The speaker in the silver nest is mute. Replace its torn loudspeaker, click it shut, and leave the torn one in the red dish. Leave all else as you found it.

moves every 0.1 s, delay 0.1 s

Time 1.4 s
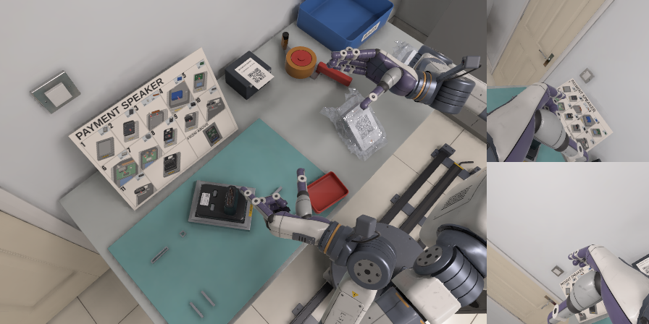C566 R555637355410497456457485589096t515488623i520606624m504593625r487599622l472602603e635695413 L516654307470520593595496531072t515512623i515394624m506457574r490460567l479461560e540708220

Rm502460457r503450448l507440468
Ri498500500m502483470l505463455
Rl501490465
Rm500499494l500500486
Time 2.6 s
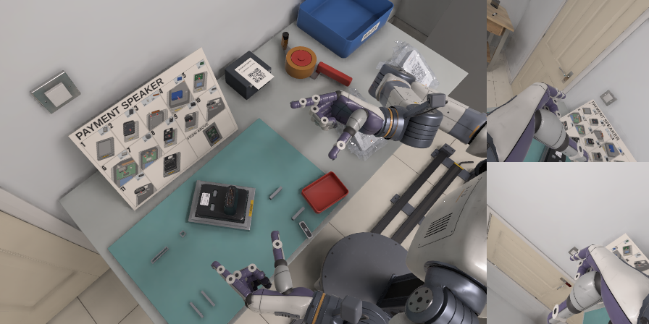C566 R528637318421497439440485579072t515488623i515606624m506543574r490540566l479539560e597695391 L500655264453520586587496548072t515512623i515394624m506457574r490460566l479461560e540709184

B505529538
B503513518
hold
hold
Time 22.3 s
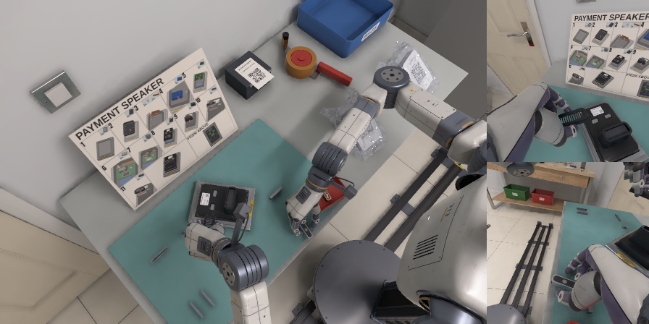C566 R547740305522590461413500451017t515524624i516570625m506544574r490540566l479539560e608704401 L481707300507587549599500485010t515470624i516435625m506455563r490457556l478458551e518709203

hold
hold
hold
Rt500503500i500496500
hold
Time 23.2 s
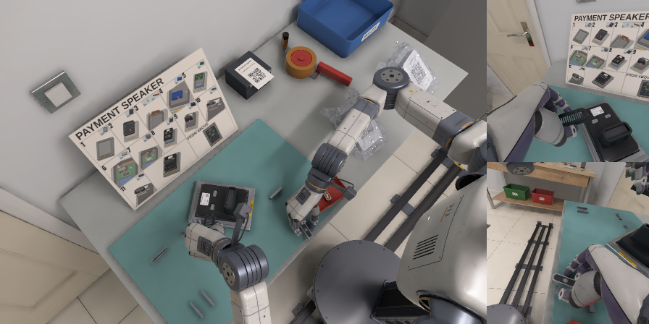C566 R547741305522590461413500451011t515528625i515565625m506544574r490540566l479539560e609705401 L481707300507587549599500485010t515470624i516435625m506455563r490457556l478458551e518709203

Rt500505500i500495500
Rt500504500i500495500
Rt500502499i500497499
Rt501509497i502491497m500500499r500500498l500500499
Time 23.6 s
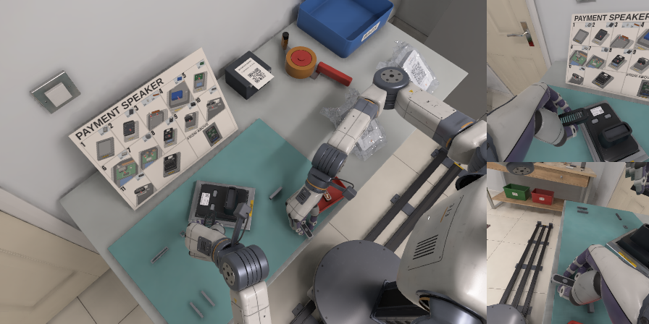C566 R547741305522590461413500451006t515532625i515561626m506544574r490540566l479539560e609705401 L481707300507587549599500485010t515470624i516435625m506455563r490457556l478458551e518709203

Rt501515495i502485495m500500497r500500497l501500497
Rt501517494i502484494
R500496500t502517494i503484494m500500497r500500497l501501497
R500490500i503484494m500500497r500500497
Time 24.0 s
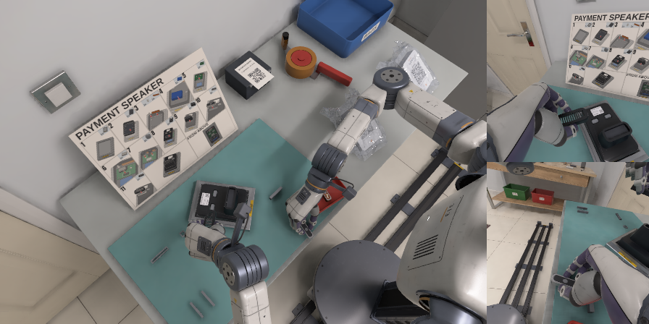C566 R547741305522590461413500451004t515533624i516560625m506544571r490540563l479539557e609705401 L481707300507587549599500485010t515470624i516435625m506455563r490457556l478458551e518709203

R500484500m500500497r500500497l500500498
R500482500m500500497r500500497l500500498
R497481500501501500500
R493481502500504500500m500500497r500501497l500501498
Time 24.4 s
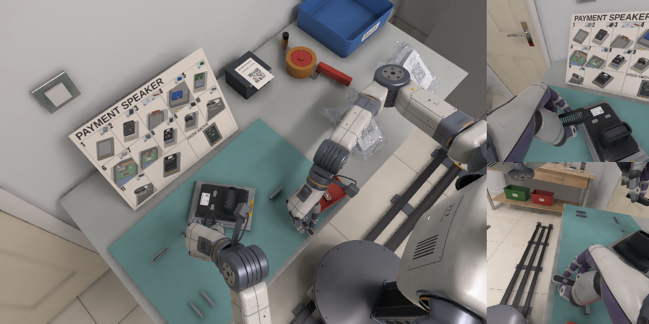C566 R547735306522590462413500451004t515533624i516560625m506544568r490540560l479540554e608703402 L481707300507587549599500485010t515470624i516435625m506455563r490457556l478458551e518709203

R486480505500508500500e495485501
R476477509500512500500m500500497l500501498
R467475511500515500500m500500497r500501498
R459474514500517500500
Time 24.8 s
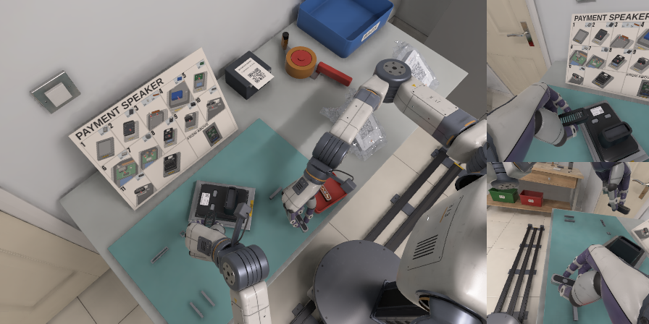C566 R540727308517590459408500462004t515533624i516560625m506544565r490541557l478541552e606697402 L481707300507587549599500485010t515470624i516435625m506455563r490457556l478458551e518709203

R455475515500518500500
R453475516500518500500m500501499r499502499l500501499
R453478515500517501500
R454482515500517501500e483485488
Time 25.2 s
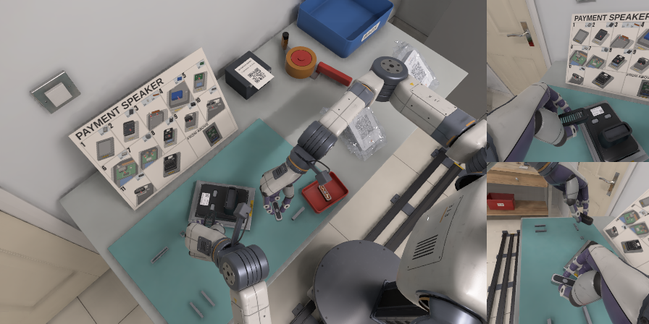C566 R522717314507590456401500485004t515533624i516560625m506545562r490543556l478542551e600691398 L481707300507587549599500485010t515470624i516435625m506455563r490457556l478458551e518709203

R456489515500516501500e482487486
R457496515500515500500e482491485
R460503513500513500500e485498486
R466508511500510501500e488500488
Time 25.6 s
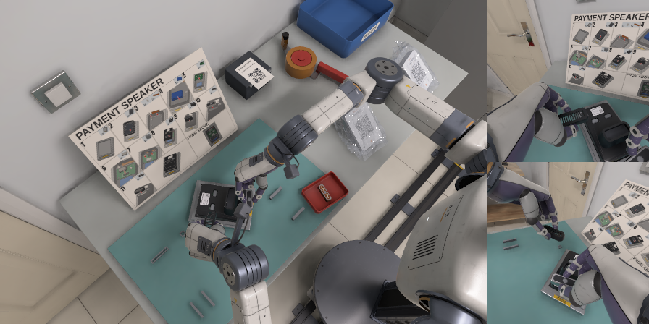C566 R504713319498590456400500506004t515533624i516560625m506545562r490543556l478542550e593686393 L481708300507587549599500485010t515470624i516435625m506455563r490457556l478458551e518709203

R473509509501507501500e491503490
R483509506501504501500e492503492
R490506503
R496503501500501500500
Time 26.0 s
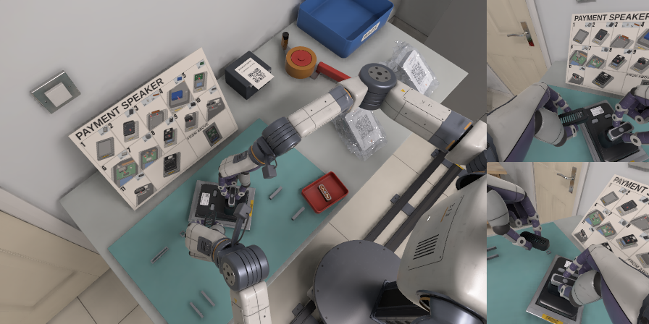C566 R494716322494590457401500514004t515533624i516560625m506545562r490543556l478542550e588687389 L481708300507587549599500485010t515470624i516435625m506455563r490457556l478458551e519709202

R499500500500501500500
hold
hold
hold
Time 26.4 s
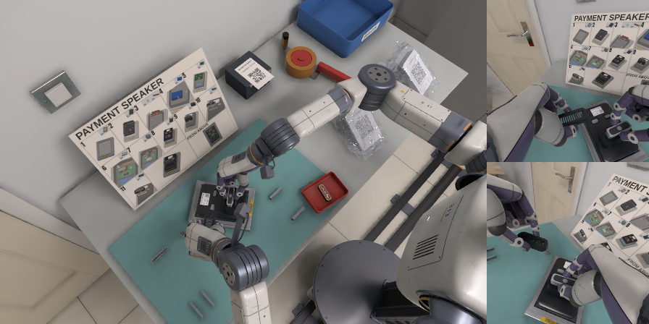C566 R493717322493590457401500515004t515533624i516560625m506545562r490543556l478542550e588687388 L481707300507587549599500485010t515470624i516435625m506455563r490457556l478458551e518709203

R500502501501502501500
R500503500501505502500
R501505500
R501506500500502501500
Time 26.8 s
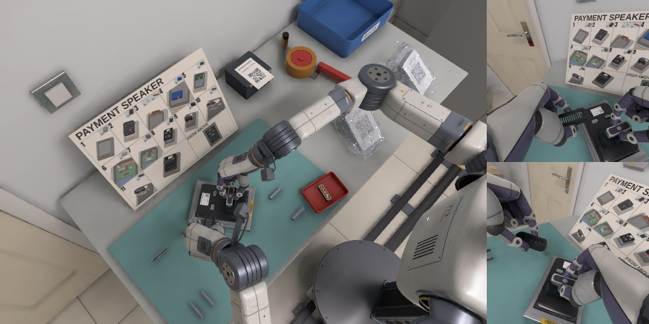C566 R493717323490590458402498519004t515533624i516560625m506545562r490543556l478542550e588687388 L481707300507587549599500485010t515470624i516435625m506455563r490457556l478458551e518709203

R500506500
R500504500
R500502499
R500501500
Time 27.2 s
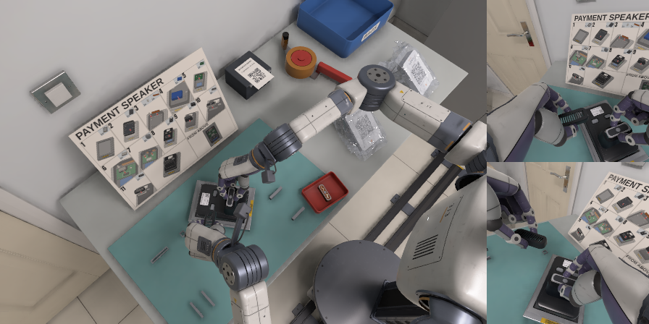C566 R493719323489590458402497520004t515533624i516560625m506545562r490543556l478542550e588689389 L481707300508587549599500485010t515470624i516435625m506455563r490457556l478458551e518709203

hold
hold
Rt501508498i501491497
Rt499500500i500499500
Rt500498500i500502500
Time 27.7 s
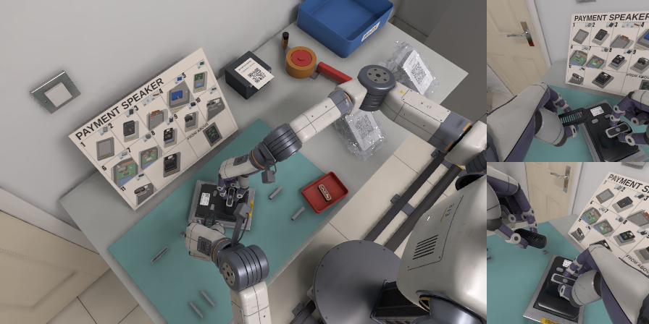C566 R493720323489590458402497519005t515533624i516561625m506545562r490543556l478542550e588689389 L481707300507587549599500485010t515470624i516435625m506455563r490457556l478458551e518709203

Rt500496500i500504500
Rt500492500i500508500m500500502r500499502l500499501
Rt500491500i499508500m500497504r501496504l501498505 Lt503483494
Rt500495500i499504499m500499506r500499505l500499504
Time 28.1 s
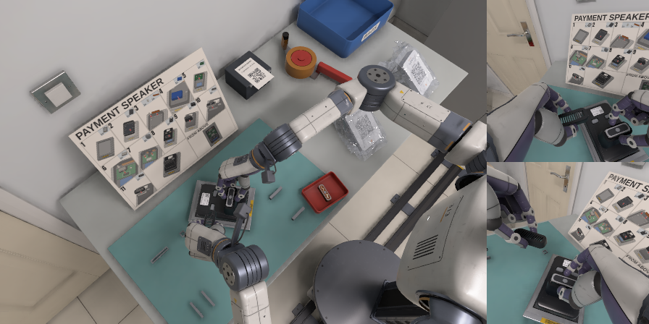C566 R493720323489590458402497520014t515527624i516567626m506545563r490542557l478541551e589689389 L481707300507587549599500485010t515470624i516435625m506455563r490457556l478458551e518709203

Rm500500506r500499503l500500504
Rm500500506r500501505l501499504
Rm500500502
Rm500500502l501499503
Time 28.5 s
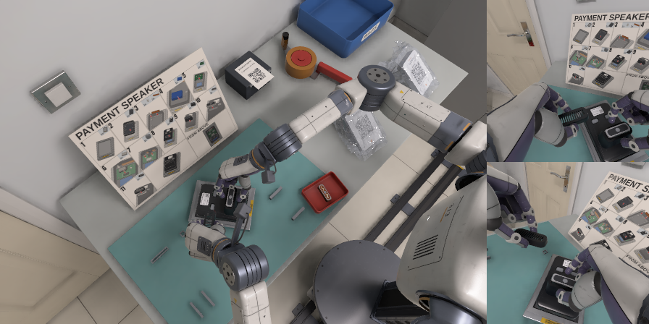C566 R493720323489590458402497519018t515524624i515570625m506543571r490541563l479540557e589689389 L481707300507587549599500485010t517470624i516434625m506455563r490457556l478458551e518709203

Rm500500502r500500502
hold
R500499500m500500502r500499501
R501494504m500500502r500499501
R502488510499500500500
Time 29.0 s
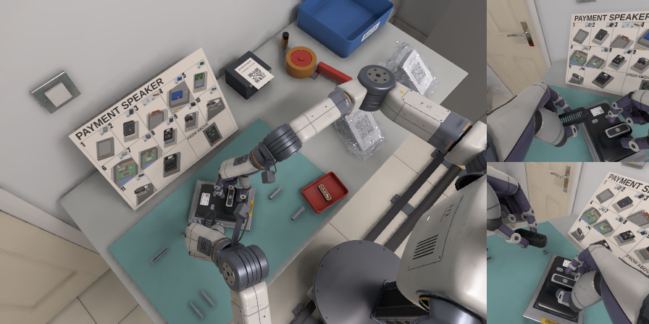C566 R493719323489590458402497519018t515524624i515570625m506543573r490540566l479539559e589688389 L481707300507587549599500485010t517470624i516434625m506455563r490457556l478458551e518709203

R503483521497499500500 L502501503
R504481532494498500500 L504502506
R505481543492498500500 L508504513
R507484546491497500500i500500501e524503520 L511506519500501501500t501484495
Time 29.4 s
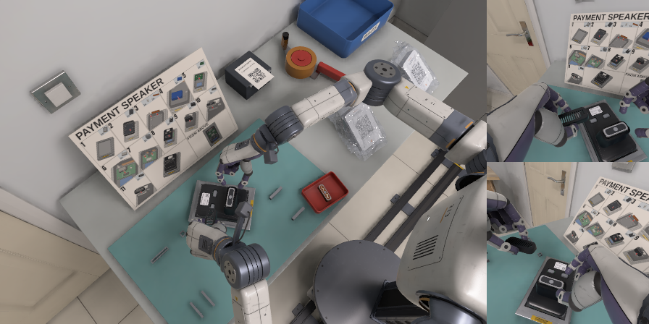C566 R494713332490588453402498518018t515524624i515570625m506543574r490540566l479539559e592688393 L482708302508587549599500485010t517470624i516434625m506455563r490457556l478458551e518709203

R506487542492497500500e520502516 L516509526
R505489534493498500500 L519510530500502501500
R503494519496499500500 L519511529501502501500
R501498507498499500500 L516511525
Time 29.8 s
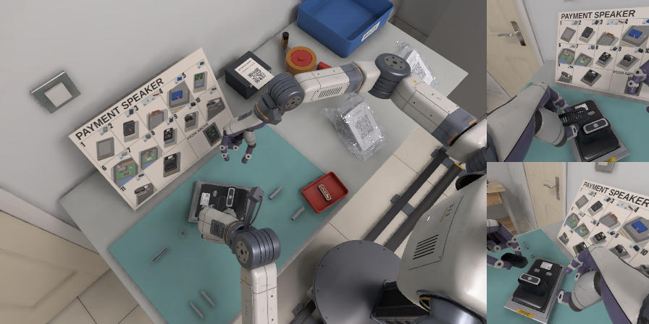C566 R497707347491582444401500515018t515524624i515570626m506543574r490540566l479539559e600689399 L488711312508587549599501483010t517470624i516435625m506455563r490457556l478458551e517712211

L512512519
L509511514
R500500500 L506509510
L505506508
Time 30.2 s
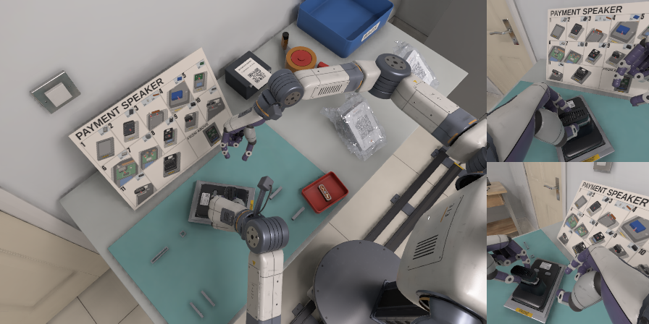C566 R497707347492582443401500514018t515524624i515570626m506543574r490540566l479539559e601689399 L493716319507586550598502483010t517470624i516435625m506455563r490457556l478458551e516716217

L502504504
hold
hold
L500500500t500484495i503518494
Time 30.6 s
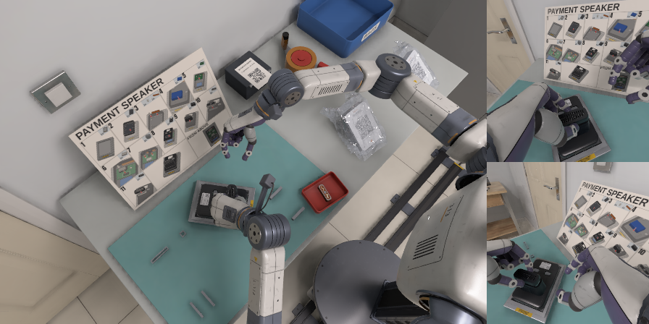C566 R497707347492582443401500514018t515524624i515570626m506543574r490540566l479539559e601689399 L493717321507586550598502482010t517470624i516435625m506455563r490457556l478458551e517717219

hold
Lt501475491i504527489
L500502500t503470488i505531486
L500505500499500500500t503469487i505532485
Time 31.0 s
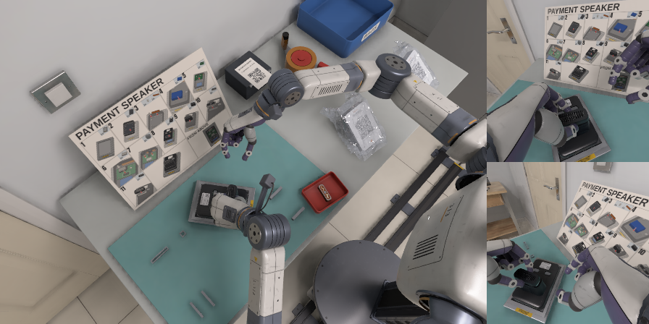C566 R497707347492582443401500514018t515524624i515570626m506543574r490540566l479539559e601689399 L494717321507586550598502482010t515470624i515435625m506455563r490457556l478458551e517717219

L500507500
L500508501t503468487
L500511500
L500510500
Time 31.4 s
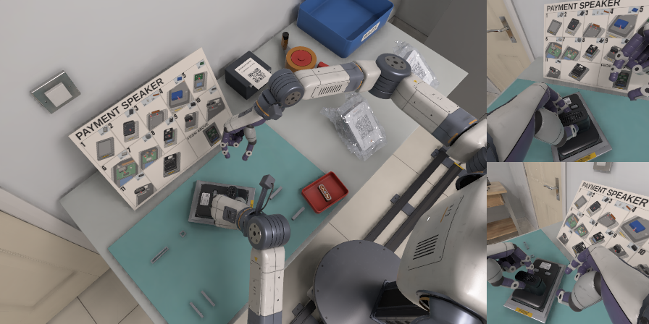C566 R497707347492582443401500514018t515524624i515570626m506543574r490540566l479539559e601689399 L493720321507587549598502482010t515470624i515436625m506455563r490457556l478458551e517718219

L500511499
L500511500
L500507500
L500503500
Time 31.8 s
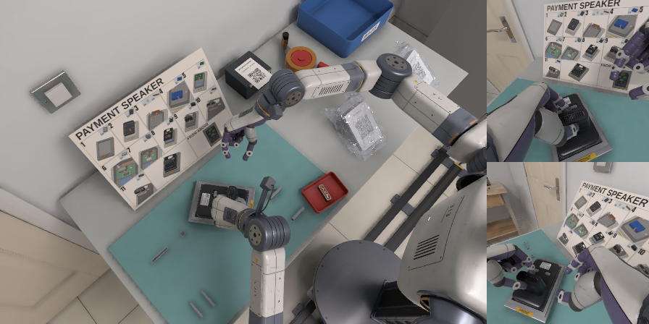C566 R497707347492582443401500514018t515524624i515570626m506543574r490540566l479539559e601689399 L494720321507586550598502482009t516470624i516435625m506455563r490457556l478458551e518719218

L500500500
L500498500
hold
hold
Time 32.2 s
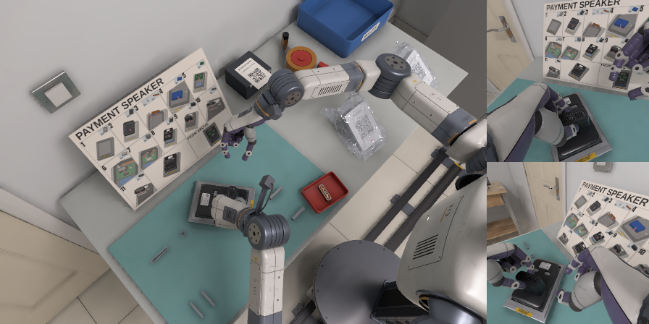C566 R497707347492582443401500514018t515524624i515570626m506543574r490540566l479539559e601689399 L493720321507587549598502482010t515470624i515435625m506455563r490457556l478458551e517718219

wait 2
Lt502475491i504525491
Lt500491498i501509498
Lt500501500i500499500
Lt500503500i500497500
Lt500505500i500496500
Lt500514500i500487500m500501505r500502504l500501504
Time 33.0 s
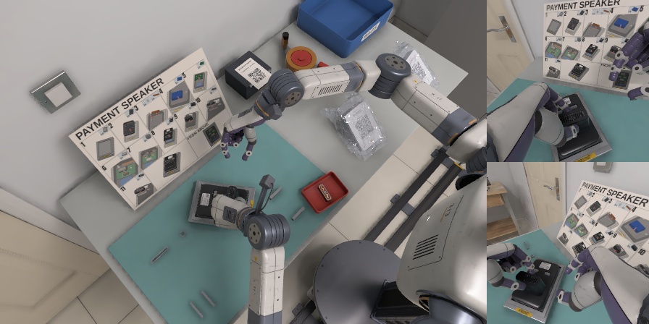C566 R497707347492582443401500514018t515524624i515570626m506543574r490540566l479539559e601689399 L494720321507587549598502482014t515473624i515432625m506455563r490457556l478458551e517718219

Lt500512500i500490500m500502507r500501503l500501503
Lt500507500i500494500m500502507r500502506l501502506
Lm500500506r500501504l500501503
Lm500499504r500500504l500500503
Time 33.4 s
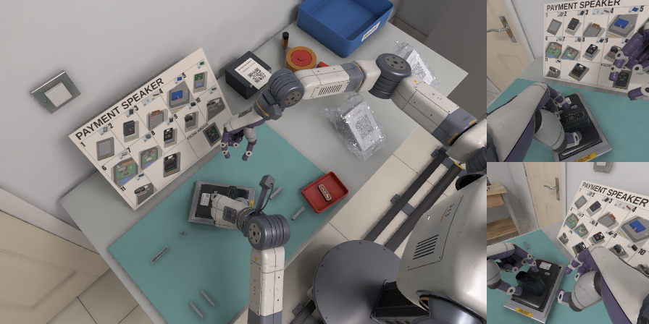C566 R497707347492582443401500514018t515524624i515570626m506543574r490540566l479539559e601689399 L494720321507587549598502483029t515484624i515422625m506458569r490458560l478460555e517718219

L500499499m500499503r500500502l500500502
L499493496r500500502
L497486491r500500502e497491492
L493477483r500500502l501500501e496485487
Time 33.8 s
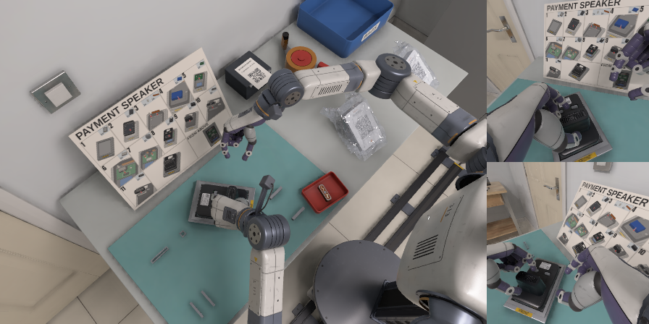C566 R497707347492582443401500514018t515524624i515570626m506543574r490540566l479539559e601689399 L493718320507587549598501483030t515484624i515422626m506457574r490459564l478461558e517717218

L488471476r500501501
L482468470r500501501
L479468468
L480473471
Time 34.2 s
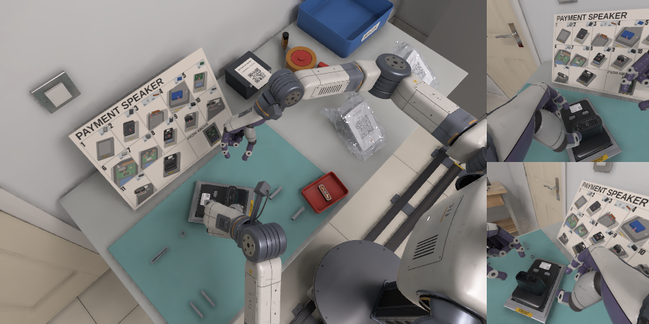C566 R497707347492582443401500514018t515524624i515570626m506543574r490540566l479539559e601689399 L489709312507587549598502483030t515484624i515422626m506457574r490460566l479461559e516711212

L484478477
L490488487
L496495495
hold
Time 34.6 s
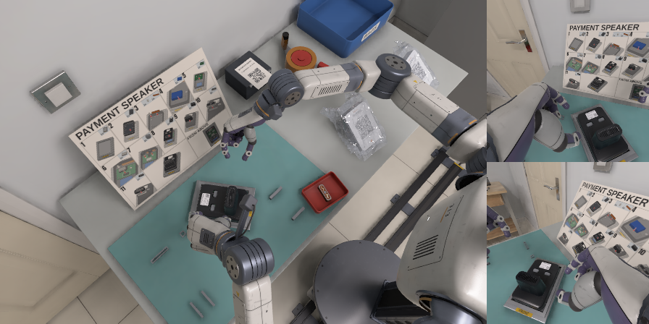C566 R497707347492582443401500514018t515524624i515570626m506543574r490540566l479539559e601689399 L483700302507587549598501482030t515484624i515422626m506457574r490460566l479461559e516706207

hold
hold
hold
hold
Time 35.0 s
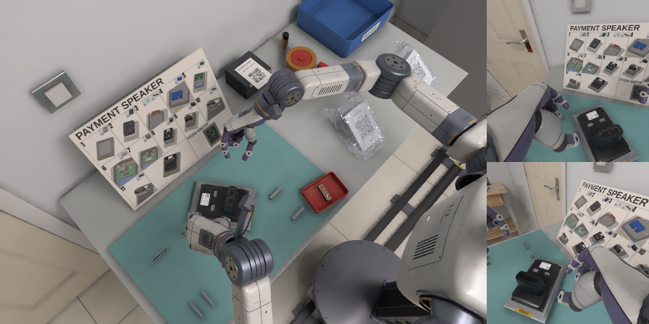C566 R497707347492582443401500514018t515524624i515570626m506543574r490540566l479539559e601689399 L483700302507587549598502482030t515484624i515422626m506457574r490460566l479461559e516706207

hold
hold
hold
hold
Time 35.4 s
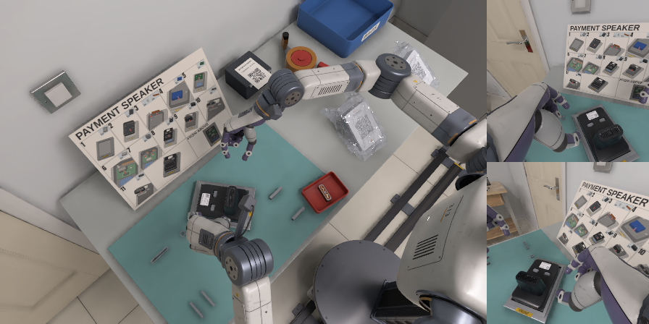C566 R497707347492582443401500514018t515524624i515570626m506543574r490540566l479539559e601689399 L483700302507587549598502482030t515484624i515422626m506457574r490460566l479461559e516706207

done
